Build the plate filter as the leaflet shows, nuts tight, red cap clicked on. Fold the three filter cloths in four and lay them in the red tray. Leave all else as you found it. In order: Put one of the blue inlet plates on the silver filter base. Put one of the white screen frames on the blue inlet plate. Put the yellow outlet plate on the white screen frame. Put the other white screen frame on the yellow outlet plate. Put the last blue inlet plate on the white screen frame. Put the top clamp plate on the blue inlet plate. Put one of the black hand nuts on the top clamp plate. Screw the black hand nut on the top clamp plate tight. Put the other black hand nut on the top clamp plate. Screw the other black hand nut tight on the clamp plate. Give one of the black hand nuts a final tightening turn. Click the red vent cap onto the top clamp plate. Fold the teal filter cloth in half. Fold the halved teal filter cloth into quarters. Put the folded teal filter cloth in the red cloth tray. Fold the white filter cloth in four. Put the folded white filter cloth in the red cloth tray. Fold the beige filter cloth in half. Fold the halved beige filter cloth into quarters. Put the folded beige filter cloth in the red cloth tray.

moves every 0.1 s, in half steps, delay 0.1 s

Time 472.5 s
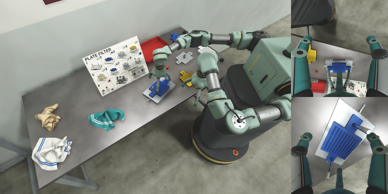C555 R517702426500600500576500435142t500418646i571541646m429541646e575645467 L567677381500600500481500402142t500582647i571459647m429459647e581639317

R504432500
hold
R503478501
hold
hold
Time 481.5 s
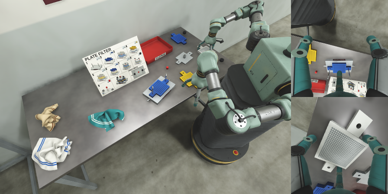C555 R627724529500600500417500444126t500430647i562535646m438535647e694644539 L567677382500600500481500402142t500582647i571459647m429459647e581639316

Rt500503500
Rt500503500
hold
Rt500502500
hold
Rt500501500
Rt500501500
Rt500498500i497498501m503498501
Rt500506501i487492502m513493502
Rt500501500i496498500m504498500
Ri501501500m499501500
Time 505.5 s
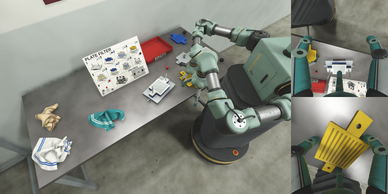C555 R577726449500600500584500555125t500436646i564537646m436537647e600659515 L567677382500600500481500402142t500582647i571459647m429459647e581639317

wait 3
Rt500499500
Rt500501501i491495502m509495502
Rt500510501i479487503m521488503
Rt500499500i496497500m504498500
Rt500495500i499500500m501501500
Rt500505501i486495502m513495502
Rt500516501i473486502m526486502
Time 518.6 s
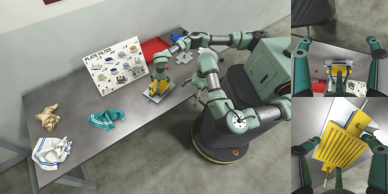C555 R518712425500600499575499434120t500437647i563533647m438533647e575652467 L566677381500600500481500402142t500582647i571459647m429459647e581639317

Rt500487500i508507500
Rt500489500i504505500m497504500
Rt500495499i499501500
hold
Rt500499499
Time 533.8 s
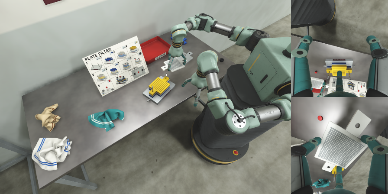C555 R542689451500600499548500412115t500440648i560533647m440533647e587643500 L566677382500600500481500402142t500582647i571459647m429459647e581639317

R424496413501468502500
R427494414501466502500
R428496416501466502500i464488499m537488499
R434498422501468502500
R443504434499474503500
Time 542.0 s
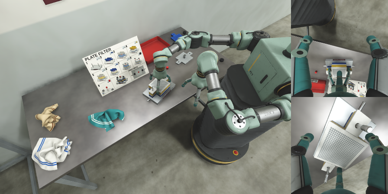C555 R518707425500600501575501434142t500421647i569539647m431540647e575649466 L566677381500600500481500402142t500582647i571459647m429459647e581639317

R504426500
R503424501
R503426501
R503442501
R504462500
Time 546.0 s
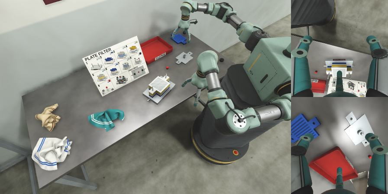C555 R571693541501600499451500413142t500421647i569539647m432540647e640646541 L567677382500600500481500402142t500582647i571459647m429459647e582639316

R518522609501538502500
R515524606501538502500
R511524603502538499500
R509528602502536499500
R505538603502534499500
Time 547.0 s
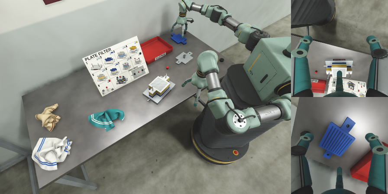C555 R573709580500600499419499441142t500421647i569539647m432540647e630650537 L566677382500600500481500402142t500582647i571459647m429459647e582639316

R504562509
R503548501
R503530497
hold
hold
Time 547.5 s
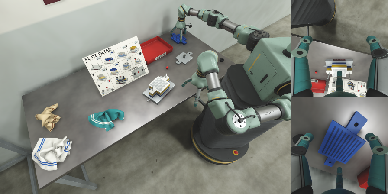C555 R573720582500600500417500444142t500421647i569539647m432540647e624655534 L567677382500600500481500402142t500582647i571459647m429459647e582639316

hold
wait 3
R504494494
R503494492
hold
hold
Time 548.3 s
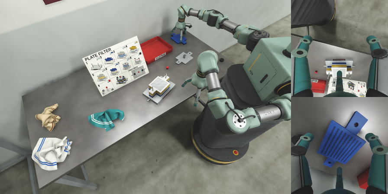C555 R573721582500600500417500444142t500421647i569539647m432540647e625656534 L566677382500600500481500402142t500582647i571459647m429459647e582639316

hold
R504502494
R505510496
R505516496
R503518497
R502518495500502500500
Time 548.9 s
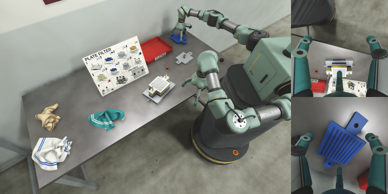C555 R573723582500600500417500444142t500421647i569539647m432540647e625657534 L567677382500600500481500402142t500582647i571459647m429459647e582639316

R502516495
R505510496
hold
hold
hold
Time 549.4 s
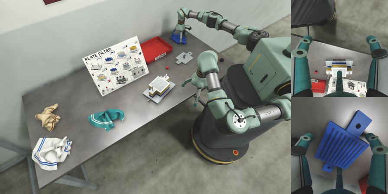C555 R573726582500600500417500445138t500423647i567538647m434538647e624658534 L567677382500600500481500402142t500582647i571459647m429459647e582639316

Rt500505500i497498500m504498500
Ri496498500m504497500
Rt500505500i496498500m504498500
Rt500503500i496498500m504498500
Ri496498500m504498500
Rt500502500m504498500
Rt500502500i497498500m499500500
Rt500503500i501501500
Rt500503500
Rt500503500i501501500
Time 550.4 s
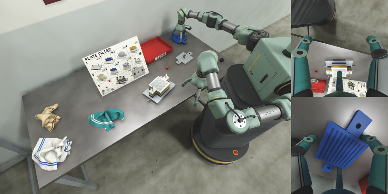C555 R573726582500600500417500445127t500430647i562536647m437536647e624658534 L567677382500600500481500402142t500582647i571459647m429459647e582639316

Rt500503500
hold
Rt500502500
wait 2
Rt500498500i497499501m503499501
Rt500506501i487493502m513493502
Rt500501500i496498500m504498500
Ri502501499m499501499
Rt500496500i500501500m501502500
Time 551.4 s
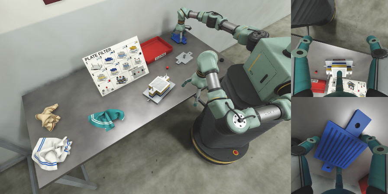C555 R573726582500600500417500445122t500436647i562535647m438535646e624658534 L566677382500600500481500402142t500582647i571459647m429459647e582639316

Rt500505501i487494502m514494502
Rt500516501i473486502m526486502
Rt500523500i466481500m534481500
hold
Ri467484499
Ri467485499m533484499
hold
Rm533485499
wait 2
R502482495
R502464495
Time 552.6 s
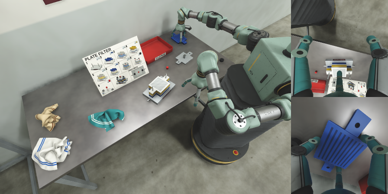C555 R573726582500600500417500445115t500439648i560532647m440532647e624658534 L566677382500600500481500402142t500582647i571459647m429459647e582639316

R503438497
R506420493500498500500
R507406485500492500500
R508402471500486500500
R510402447500480500500
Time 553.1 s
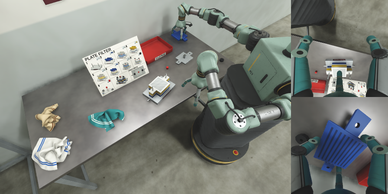C555 R573714581500600500418500443115t500439648i560532647m440532647e628651536 L566677382500600500481500402142t500582647i571459647m429459647e582639316

R514408424500476500500i466486499m534486499
R515420404500474500500
R516432396500472500500
R513448392500470500500
R508460392499466498500
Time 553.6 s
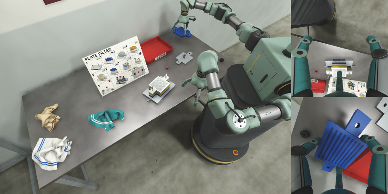C555 R575698566500600501428500430115t500439648i560532647m440532647e642647541 L567677382500600500481500402142t500582647i571459647m429459647e582639316

R502468392499464498500
R497472392497462499500
R492474390498462501500
R488474385498462501500
R485476382500460500500
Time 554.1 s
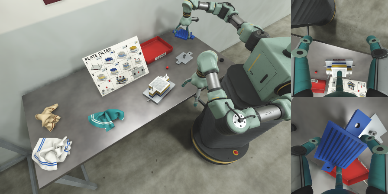C555 R574692546500600501447501415115t500440648i560532647m440532647e644646541 L566677382501600500481500402142t500582647i571459647m429459647e582639316

R482478379500460500500
R478480380500460500500
R475482379498462501500i465487499m535487499
R472484380497462499500
R469486379499462498500e430492473
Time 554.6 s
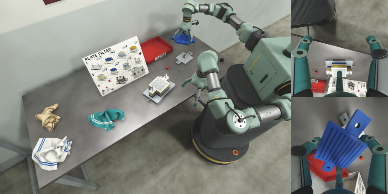C555 R570689523500600501471501404115t500440648i560532647m440532647e635646539 L566677382500600500481500402142t500582647i571459647m429459647e582639316

R468488382500462500500e427490470
R468488382500462500500e425490466
R467490384500462500500e424494463
R466492387500462500500e419492456
R464494389500462500500
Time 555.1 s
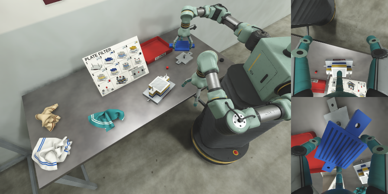C555 R563688500500600501497501400115t500440648i560532647m440533647e621644533 L566677382500600500481500402142t500582647i571459647m429459647e582639316

R463494392498464501500
R459494393498466501500i464488499
R456494395498468501500
R453496394500468500500
R449496393500466500500
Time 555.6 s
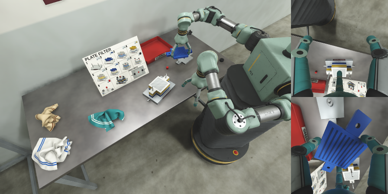C555 R556687482500600500518500402115t500440648i560532647m440533647e609643525 L566677382500600500481500402142t500582647i571459647m429459647e582639317

R447496394500466500500
R445496395501466502500
R444496397501468502500t500517499m536488499
R440496399501468502500
R438496399498468501500
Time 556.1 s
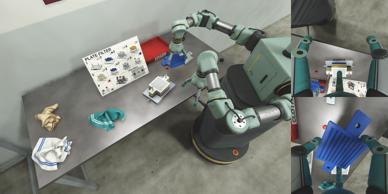C555 R545688461501600501540500408115t500440648i560533647m440533647e594641510 L566677382500600500481500402142t500582647i571459647m429459647e581639317

R436496400498466501500
R437496402500466500500
R435496403501466502500
R437496406501468502500
R438498410499468503500
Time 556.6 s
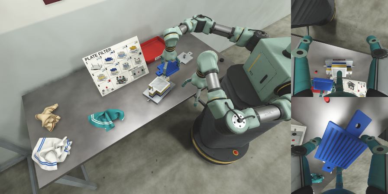C555 R531688440501600500561500421115t500441648i560533647m440533647e581638486 L566677382500600500481500402142t500582647i571459647m429459647e581639317

R442506421499472503500
R449514434501476502500
R459518449501482502500t500515499i464489499
R471516462501486502500
R483510479
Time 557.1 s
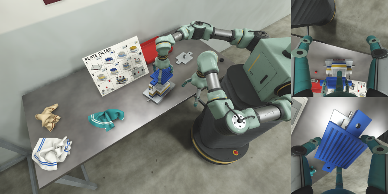C555 R520690426501600501574500433115t500441648i560533647m440533647e576638468 L566677381500600500481500402142t500582647i571459647m429459647e581639317

R494504489
hold
hold
hold
hold
hold
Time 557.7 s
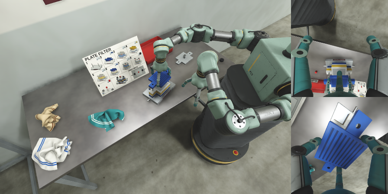C555 R518692424500600501576501435115t500441648i560533647m440533647e575639466 L566677381500600500481500402142t500582647i571459647m429459647e581639317

hold
R503498503
Rt500514500m536489499
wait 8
Rt500517499i468483499m533482499
R505500502497500499500
R505502502
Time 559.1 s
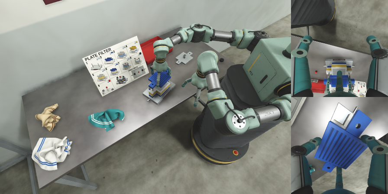C555 R518692425500600500576500435115t500441648i560532647m440532647e575639466 L566677381500600500481500402142t500582647i571459647m429459647e581639317

R505504502
R503506503
R503506501
R504508500
R504508500
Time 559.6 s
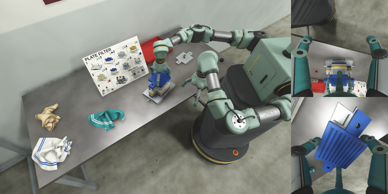C555 R518694425500600499576499435115t500440648i560532647m440532647e575640467 L566677381500600500481500402142t500582647i571459647m429459647e581639317

R504510500
R504510500
R503512501
R504512500
R502512499
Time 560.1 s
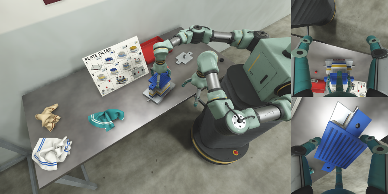C555 R518696425501600499576499435115t500440648i560532647m440532647e575642467 L566677381500600500481500402142t500582647i571459647m429459647e581639317

R504512499
R504512499
R504512500
R504512500
R503512501
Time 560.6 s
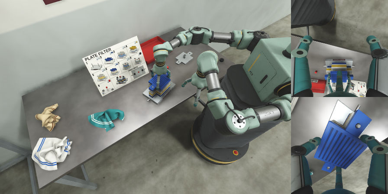C555 R518700425500600499576499435115t500440648i560532647m440532647e575644467 L566677381500600500481500402142t500582647i571459647m429459647e581639317

R503512501
R503512501
R504512500
R504514500
R504512500
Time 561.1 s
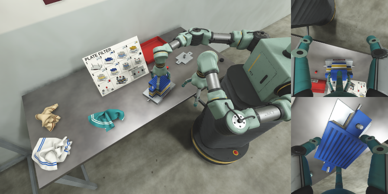C555 R518703425500600500576499435115t500440648i560532647m440532647e575646467 L566677381500600500481500402142t500582647i571459647m429459647e581639317

R503512501
R502512499
R502510499
hold
R504500500
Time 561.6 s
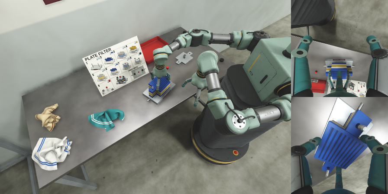C555 R518705425500600500576499434114t500440648i560532647m440532647e575648467 L567677381500600500481500402142t500582647i571459647m429459647e581639317

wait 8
R503496501
hold
hold
hold
R504498500t500516500i471486500m530486500
Rt500507501i487493502m513494502
Rt500499500i501500500m499500500
Rt500498500i502501500m499501500
Rt500498500i502502500m498502500
Rt500497500i503502500m498502500
Rt500487500i508506500m492506500
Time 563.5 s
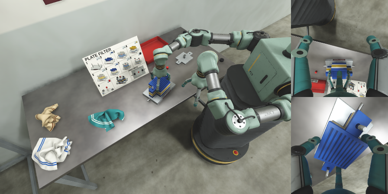C555 R518705425500600500576499435121t500437648i562533647m437533647e575648467 L566677381500600500481500402142t500582647i571459647m429459647e581639317

Rt500487500i507506500m492507500
Rt500488499i503504500m497504500
hold
R502496499
R502480499i500500499
